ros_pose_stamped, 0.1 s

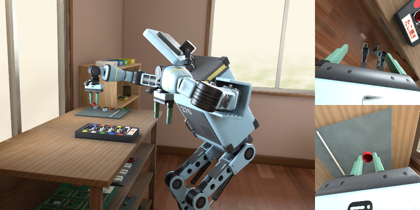R 491 -600 77, 0 -1 -100, 80 -59 0, 29. L 373 143 132, 1 1 -100, 0 -100 -1, 110. Base. Camera 1024 1337 453, -45 -87 -19, -89 45 4
right_pose: {position: {x: 0.4909, y: -0.5997, z: 0.0772}, orientation: {x: 0.893, y: 0.450, z: -0.003, w: 0.004}}
right_gripper: {position: 0.0290}
left_pose: {position: {x: 0.3731, y: 0.1433, z: 0.1319}, orientation: {x: -1.000, y: 0.000, z: -0.004, w: 0.003}}
left_gripper: {position: 0.1100}
base: {forward: 0.0000, left: 0.0000, turn_left: 0.000}

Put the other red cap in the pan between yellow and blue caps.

right_pose: {position: {x: 0.4974, y: -0.5464, z: 0.0832}, orientation: {x: 0.893, y: 0.451, z: -0.004, w: 0.003}}
right_gripper: {position: 0.0232}
left_pose: {position: {x: 0.3733, y: 0.1433, z: 0.1316}, orientation: {x: -1.000, y: 0.000, z: -0.003, w: 0.003}}
base: {forward: 0.0001, left: 0.0001, turn_left: 0.000}
